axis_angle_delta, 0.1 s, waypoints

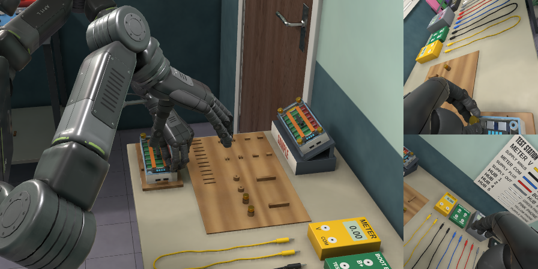R 434 -229 358, 0 0 -100, 100 0 0, 96, tips 15 -12 123, 21 106 124, 4 106 125, -13 107 122, -28 104 102. L 454 141 52, 0 0 -100, -52 85 0, 7, tips 16 -36 124, 24 -58 125, 6 -58 125, -10 -43 56, -22 -42 51. Base. Camera 300 -1028 856, 16 84 -52, 98 -19 0

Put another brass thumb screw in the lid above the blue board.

right position: 0.0 0.1 0.0; rotation: -0.71 0.70 -0.08 0.2
left position: 0.1 0.2 -0.1; rotation: 0.00 0.01 -1.00 27.9; gripper: 0.0; thumb: -0.1 -0.2 -0.1; index: -0.1 0.3 -0.1; middle: 0.0 0.2 -0.1; ring: 0.0 0.1 0.3; little: 0.1 0.0 0.1
base: 0.0 0.0 0.0
